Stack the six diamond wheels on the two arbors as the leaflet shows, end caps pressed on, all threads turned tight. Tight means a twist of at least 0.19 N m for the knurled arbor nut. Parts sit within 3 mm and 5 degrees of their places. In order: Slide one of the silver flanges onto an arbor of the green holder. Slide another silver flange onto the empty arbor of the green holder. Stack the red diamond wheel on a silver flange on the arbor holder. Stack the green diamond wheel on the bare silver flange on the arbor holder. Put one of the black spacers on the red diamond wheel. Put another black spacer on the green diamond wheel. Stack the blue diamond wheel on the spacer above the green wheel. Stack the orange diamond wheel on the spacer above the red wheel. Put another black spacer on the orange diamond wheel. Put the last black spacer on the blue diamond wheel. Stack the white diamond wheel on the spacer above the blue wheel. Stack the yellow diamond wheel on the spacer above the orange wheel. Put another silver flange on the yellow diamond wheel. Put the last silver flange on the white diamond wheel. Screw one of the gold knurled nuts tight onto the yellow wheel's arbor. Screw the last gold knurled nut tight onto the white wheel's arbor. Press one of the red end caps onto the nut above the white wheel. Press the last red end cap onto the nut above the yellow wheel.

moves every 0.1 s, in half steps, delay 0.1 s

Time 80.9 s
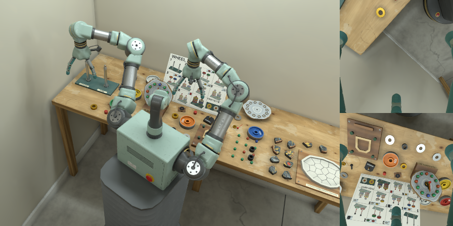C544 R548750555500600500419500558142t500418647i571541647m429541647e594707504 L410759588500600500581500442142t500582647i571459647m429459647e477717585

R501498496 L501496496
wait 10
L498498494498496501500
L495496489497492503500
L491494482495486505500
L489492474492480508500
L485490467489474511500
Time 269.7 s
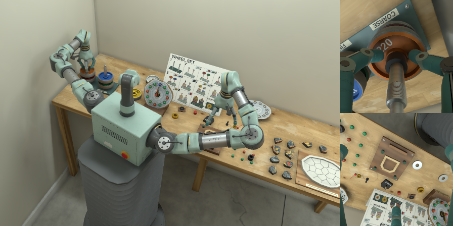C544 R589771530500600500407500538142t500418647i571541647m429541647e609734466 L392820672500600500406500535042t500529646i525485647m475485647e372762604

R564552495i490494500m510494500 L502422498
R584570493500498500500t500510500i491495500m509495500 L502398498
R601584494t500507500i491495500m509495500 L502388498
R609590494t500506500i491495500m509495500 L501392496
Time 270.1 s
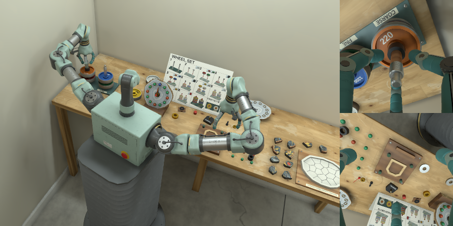C544 R599779530500600500407500537121t500431647i559534647m441534647e611738464 L392808672500600500406500535042t500529646i525485647m475485647e373758604

R611592495500498500500t500505500i491495500m509495500 L506406489500504502500
R613594493t500506500i491495500m509495500 L516422480500508502500
R613594493t500507500i491495500m509495500 L537436460500516500500
R613594493502498498500t500508500i491495500m509495500 L559444441500524500500
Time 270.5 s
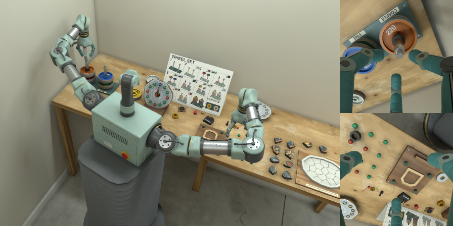C544 R618795530499600499407499536099t500439647i549528647m451528647e612747461 L394794670500600500407500537042t500529646i525485647m475485647e375752604

R613596493t500508500i490494500m510494500 L578448423500528500500
R611598494502498498500t500508500i490494500m510494500 L589454414500532500500
R605602495t500508500i490494500m510494500 L595458407498534500500
R597606496502498500500t500508500i489494500m511494500 L597462407498534498500
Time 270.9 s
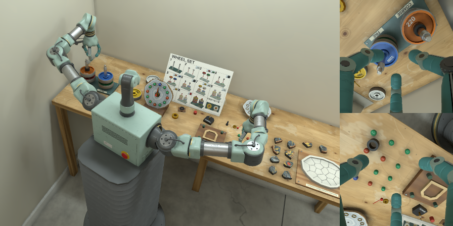C544 R636811529500600500406500535076t500449647i537522647m463522647e614753462 L406786659500600501414499551042t500529646i525485647m475485647e372750602

R583610497t500511500i494497500m506497500e511532543 L597464407498534498500
R567608496t500512499i495497499m505497499 L597466407500534498500
R544592497500498498500t500512500i496498500m504498500 L597466405500534500500
R526572497t500502499i495497499m505497499 L595466405498536500500
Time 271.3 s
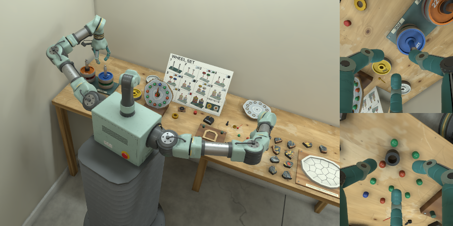C544 R649829529499600500406499535055t500462647i529517647m471517647e615759467 L422780644500600501426500567042t500529646i525485647m475485647e372748601

R510546498t500503499i491494498m509494498 L595466405498536498500
R504526499t500501500i499499500m501499500 L593466407498534498500
Rt500506499i497498499m503498499 L588468410498532498500
Rt500502501i504502501m496502501 L580470420498530498500
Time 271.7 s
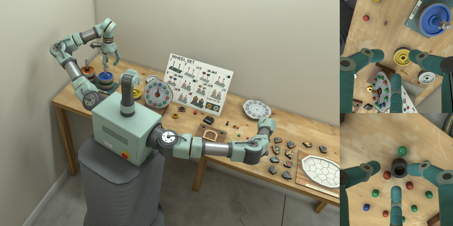C544 R652837529500600500406500534043t500466646i524513646m476513646e616762470 L438775629500600500440500580042t500529646i525485647m475485647e377744604

R498498498t500503501 L564476436498524498500e545470521
Rt500501501i503502501m497502501 L547482451500518498500
Rt500501500 L530488467
L516492480500506500500
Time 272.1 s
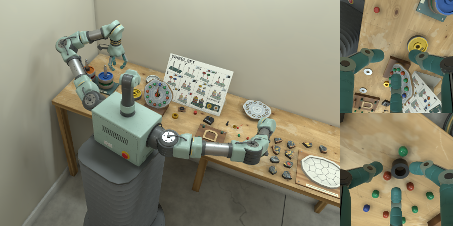C544 R652837529500600500406500534045t500469647i526515647m474515647e616763470 L449771619500600500451500587042t500529646i525485647m475485647e384739608

hold
hold
hold
hold
hold
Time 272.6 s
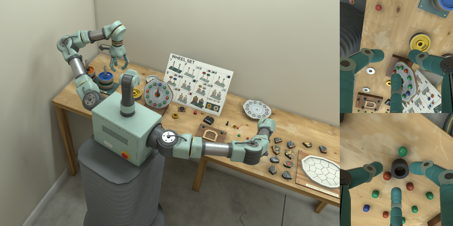C544 R652837529500600500406500534045t500469647i527515647m473515647e616763470 L451771617500600500453500588042t500529646i525485647m475485647e386738608

hold
L494500501
hold
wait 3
R498498498
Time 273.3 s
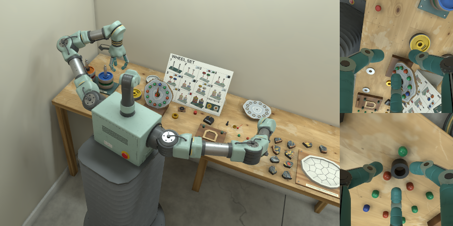C544 R652837529500600500406500534045t500469647i527515647m473515647e616763470 L450771617500600500453500588042t500529646i525485647m475485647e386738608

R496502499
R492506500
R490508500502500500500
R488508500
R490508500
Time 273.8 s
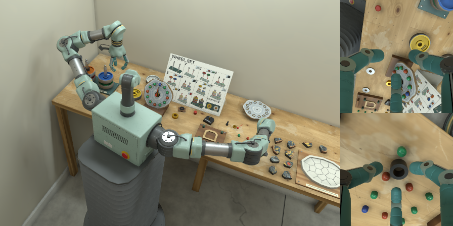C544 R651838529500600500406500534045t500469647i527515647m473515647e616763470 L450771617500600500453500588042t500529646i525485647m475485647e386738608

R492510500
R496512499
R498512498
R498512500
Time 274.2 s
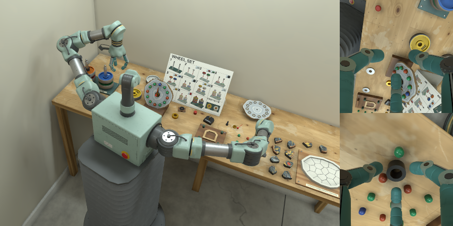C544 R650841529500600500406500534045t500469647i527515647m473515647e616764469 L450771617500600500453500588042t500529646i525485647m475485647e386738608

R498512500
R498512498
R498512498
R498508498
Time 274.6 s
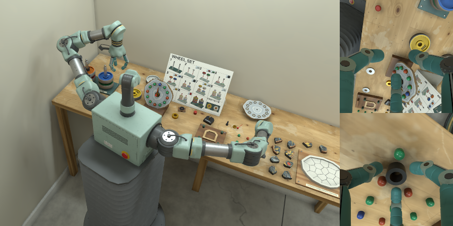C544 R650843529500600500406500534045t500469647i527515647m473515647e616765470 L450771617500600500453500588042t500529646i525485647m475485647e386738608

hold
hold
Rt500501500i499500500m501500500
R498498498t500509500i492495500m508495500
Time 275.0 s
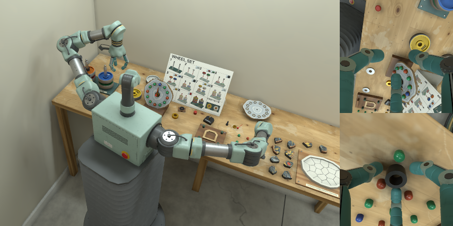C544 R650844529500600501406500534045t500469647i527515647m473515647e616766470 L450771617500600500453500588042t500529646i525485647m475485647e386738608

Rt500512500i489494500m511494500
Rt500512500i489494500m511494500
Rt500503499i497498499m504498499
Rt500505497i493496496m507496496
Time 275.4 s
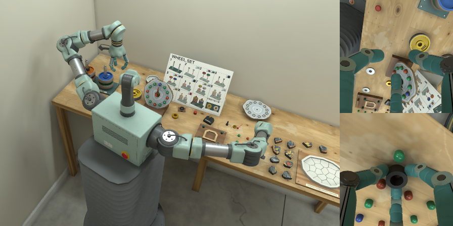C544 R650844529500600501406500534028t500478648i519511648m481511648e616766470 L450771617500600500453500588042t500529646i525485647m475485647e386738608

Rt500509495i488492492m513493492
Rt500510495i486492492m514492492
Ri487493494
Ri488493494m512493494
